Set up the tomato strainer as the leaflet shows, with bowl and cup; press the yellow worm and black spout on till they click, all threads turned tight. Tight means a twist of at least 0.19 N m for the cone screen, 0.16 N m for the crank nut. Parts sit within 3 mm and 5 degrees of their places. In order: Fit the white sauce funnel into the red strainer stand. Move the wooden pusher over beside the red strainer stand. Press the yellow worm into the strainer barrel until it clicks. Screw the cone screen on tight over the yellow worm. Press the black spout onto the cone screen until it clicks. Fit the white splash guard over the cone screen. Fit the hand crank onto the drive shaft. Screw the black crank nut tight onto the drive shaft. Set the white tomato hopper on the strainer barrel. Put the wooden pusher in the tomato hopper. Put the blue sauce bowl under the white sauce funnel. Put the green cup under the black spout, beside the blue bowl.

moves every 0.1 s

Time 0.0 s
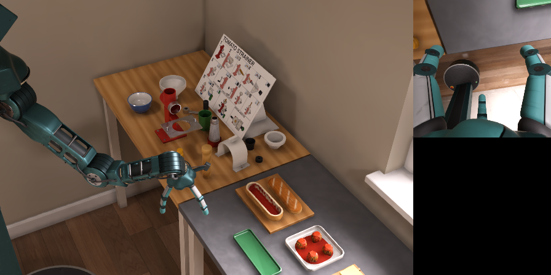C539 R481837584513599498485500401148t500416653i573542653m427542653e413804585

hold
R501496492500502498500
R503489480499506496500
R504481466499510493500
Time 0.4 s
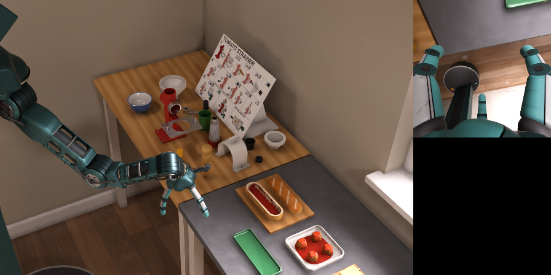C539 R483834578517599496479500402148t500416653i573542653m427542653e412804584

R505475454499513490500
R505472447498515489500
R505470445498516489500
R505470448498515488500
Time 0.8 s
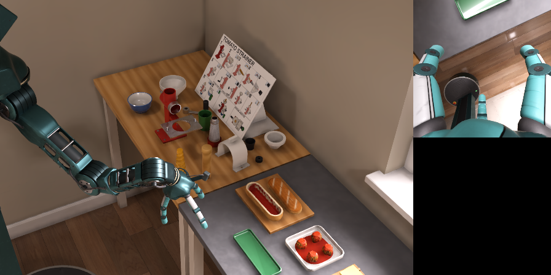C539 R486821555531594489457504410148t500416653i573542653m427542653e410801573

R504472451497515489500
R503477460497513491500
R502483471498509493500
R501491484499505496500
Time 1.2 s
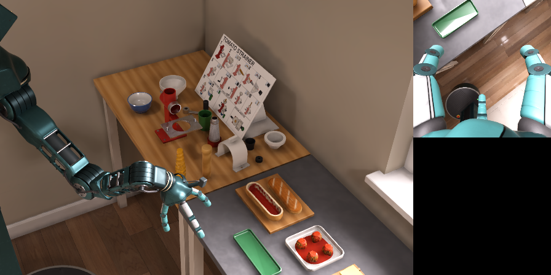C539 R488812539540590481444508418148t500416653i573542653m427542653e409799566

R500496494
hold
hold
hold
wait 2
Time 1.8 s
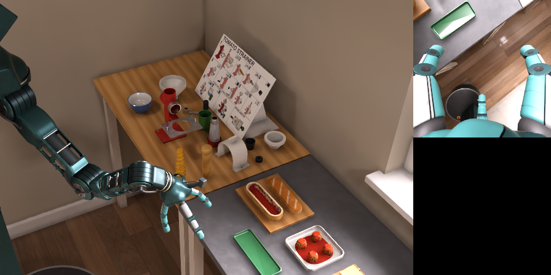C539 R488812538541589480443508418148t500416653i573542653m427542653e408798565

B501500501
B507500508
B517500522
R502501503 B529501537
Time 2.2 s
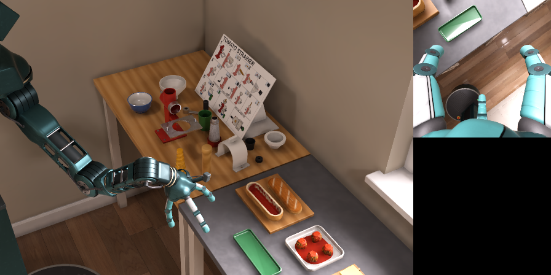C539 R493811547542589483447509416148t500416653i573542653m427542653e412798569

B539502549
R505502506 B547502558
B553503565
B557504571
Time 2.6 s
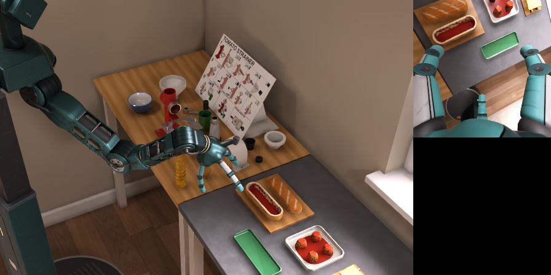C539 R517812592544589490463508407148t500416653i573542653m427542653e431798596

B558504573
B557504570
R499499501 B554503566
B549503558
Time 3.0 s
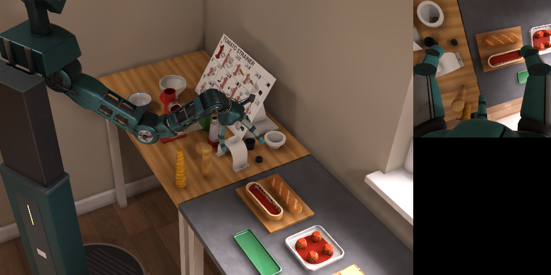C539 R532812647545589499483508402148t500416653i573542653m427542653e447798633

B540502549
B530502537
R498498496 B520501524
R498498495 B509501509
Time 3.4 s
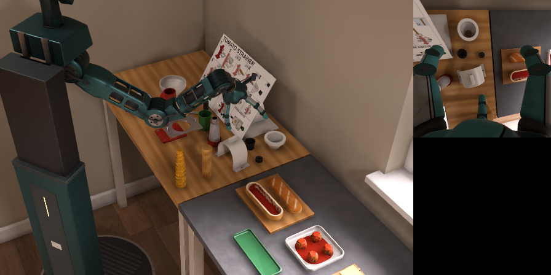C539 R535812675545589504494507400148t500416653i573542653m427542653e453798655

R499499494 B507501496
B517500486
B532500475
B544499466
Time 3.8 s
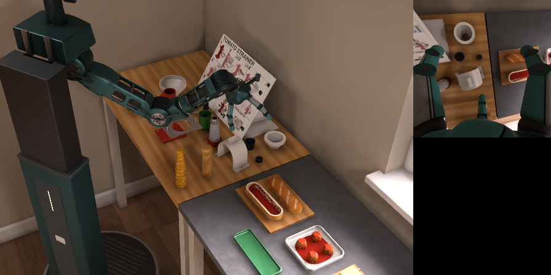C539 R540811672545589503489509401148t500416653i573542653m427542653e457798659

R504503508 B553499459
B559498455
R501500498 B561498453
B558498454
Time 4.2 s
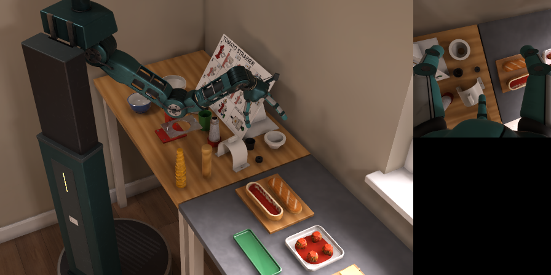C539 R556812675545589496476508403148t500416653i573542653m427542653e471798670

B553498457
B545498463
R499499500 B535499472
B521499484
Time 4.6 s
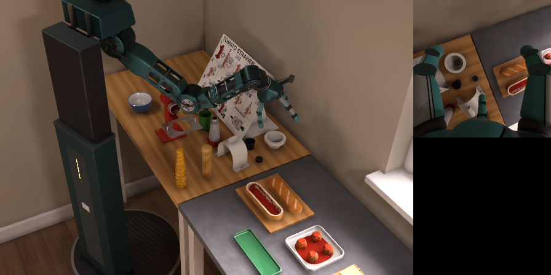C539 R568812673544589492467508406148t500416653i573542653m427542653e483798677

R497498499 B508499493
hold
hold
hold
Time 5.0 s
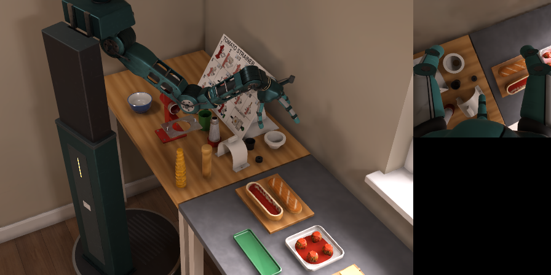C539 R567811671544589492466508406148t500416653i573542653m427542653e484798678

R502501502
hold
hold
hold
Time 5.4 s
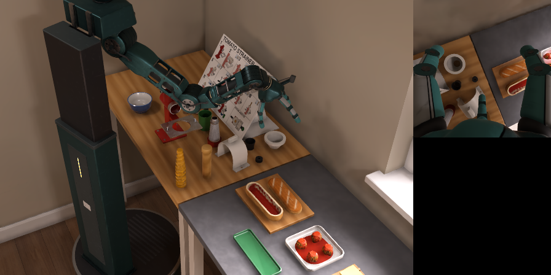C539 R568812673544589492466508406148t500416653i573542653m427542653e484798678

R499500500500501500500 B500500500
R500508506502505503500t500506500i495497500m505497500
R502518513505510507500t500512500i490494500m510494500
R503527520507517511500t500511500i490494500m510494500
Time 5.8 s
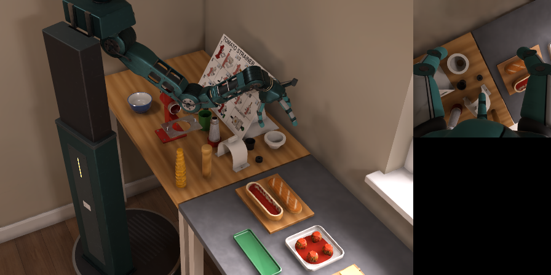C539 R568817676536593492455509411135t500424653i566538653m435538653e484799680

R503534525508521514500t500509500i491495500m509495500
R502537527508524514500t500506500i497498500m503498500
R501538527508525514500t500505500i497498500m503498500
R500537527508524513500t500504500i497498500m503498500
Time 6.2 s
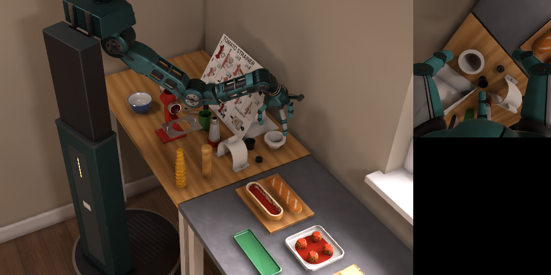C539 R568834688512599494425505434121t500433653i560535653m440535653e486799689

R499533524507521511500t500499500
R499524519505516507500t500501500i497498500m503498500
R499515513503511504500t500501500i495497500m505497500
R499508506502506502500t500517501i478487500m522487500
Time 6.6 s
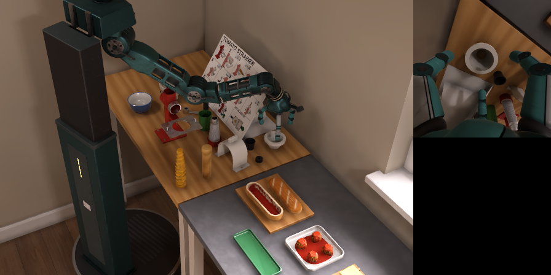C539 R567844695500600500412500453112t500434653i555532653m445532653e487799693

Rt500501500i499499500m501499500
Rt500498499i505503499m495503499
hold
hold
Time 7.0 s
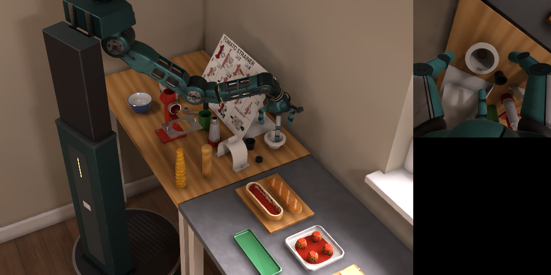C539 R567844695500600500412500453112t500435652i555532652m445532652e486799694

hold
hold
R500511500
R500522500500499501500
R500524500
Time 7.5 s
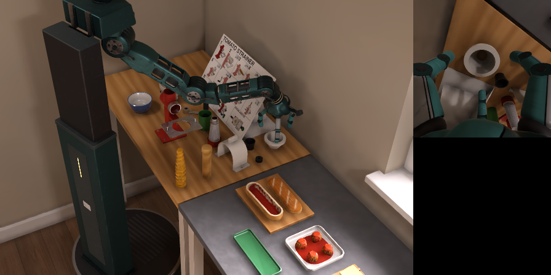C539 R567849695499600500412500452114t500435652i556533652m444533652e486800694

R501519500
R500516500
R499513500
R499507500
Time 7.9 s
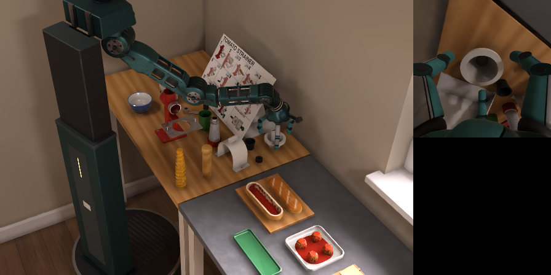C539 R567856695499600500412499452114t500435652i556533652m444533652e486800694

R500502500
hold
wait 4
Rt500509500i494497500m506497500
Rt500515500i489494500m511494500
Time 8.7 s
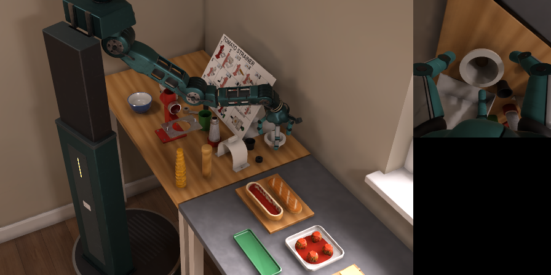C539 R567857695500600500412500452107t500439652i554531652m446531652e486800694

Ri489493500m511493500
Rt500507500i489494500m511494500
Ri490495500m510495500
Rt500501500i496497500m504497500
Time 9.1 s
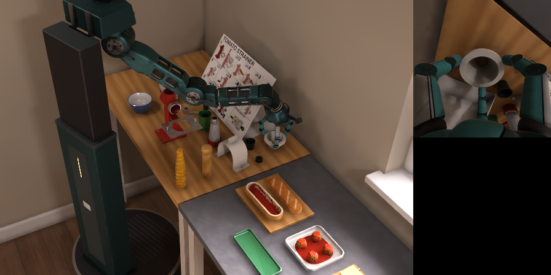C539 R567857695500600500412500452085t500449652i543525652m457525652e486800694

Rt500496500i496498500m504498500
Rt500510499i481489497m519489497
Rt500523496i465480489m535480489
Rt500534491i457475480m544475480
hold
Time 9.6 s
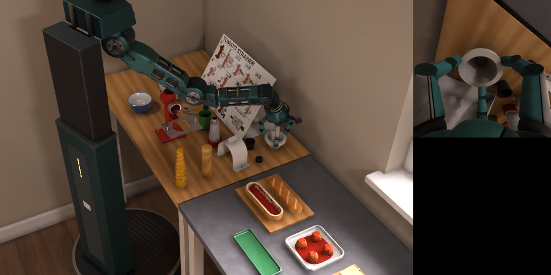C539 R567857695500600500412500452080t500449652i540523652m459524652e486800694

Ri459476481
R500494500
R500483500
R501474499500500499500
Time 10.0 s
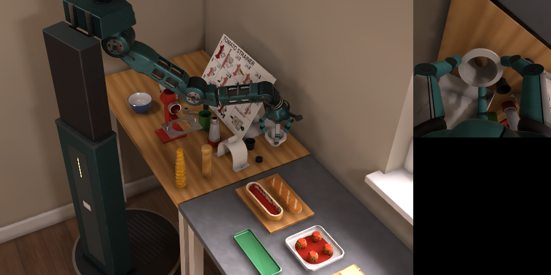C539 R567852695500600500412500452080t500449652i540523652m459524652e486800694

R503470498500500498500
R507464495499500493500
R513456493499499485500
R516452494499499479500
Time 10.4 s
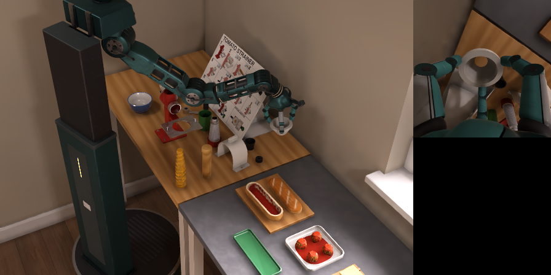C539 R572835693516599499414514451080t500449652i540523652m459524652e485801693

R517449498499500475500
R513456502499500477500
R509468504498501483500
R505482504499501490500
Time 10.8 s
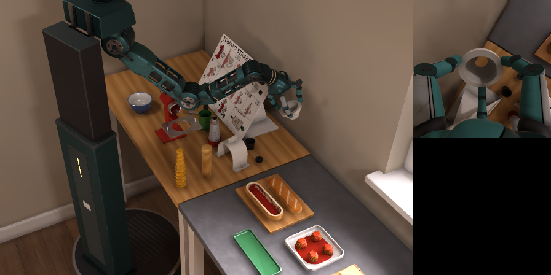C539 R578817694545589498421538452080t500449652i540523652m459524652e481806693

R502493502500500496500
R501499500
hold
hold
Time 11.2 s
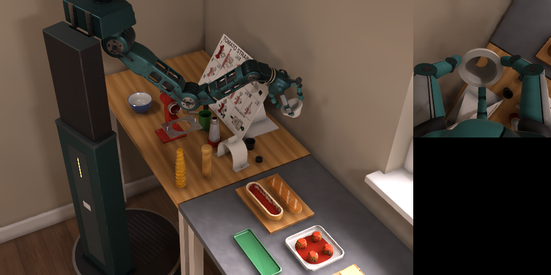C539 R578816694547588498422540452080t500449652i540523652m459524652e481806693

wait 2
Rt500532492i459476481m542474480
Ri459476481m542474480
Ri459476481m542474480
Ri459476481m542474481
Ri459476481m542474481 B498500498
Ri459476481m542474480 B491500492
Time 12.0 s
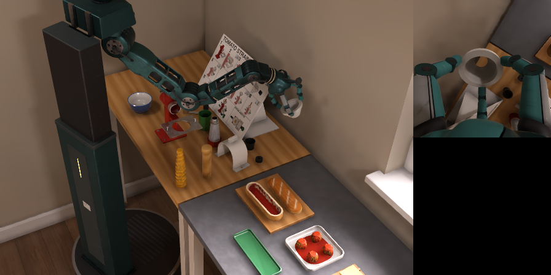C539 R578817693546589498422540452080t500449652i540523652m459524652e481806693

Ri459476481m542474480 B480500484
Ri459476481m542474480 B470501475
R496497495i459476481m542474480 B461501466
R497498495i459476481m542474480 B452502460
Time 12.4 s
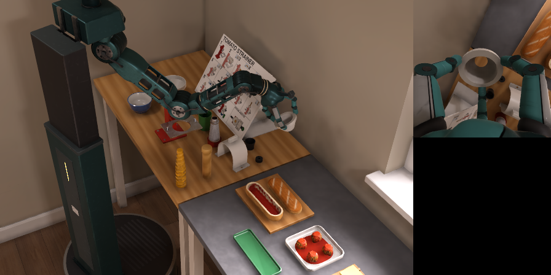C539 R568817668546589494418540458080t500449652i540523652m459524652e473806679

Ri459476481m542474480 B445502455
Ri459476481m542474480 B440503451
R498498500i459476481m542474480 B436503448
R498498499i459476481m542474480 B434503447
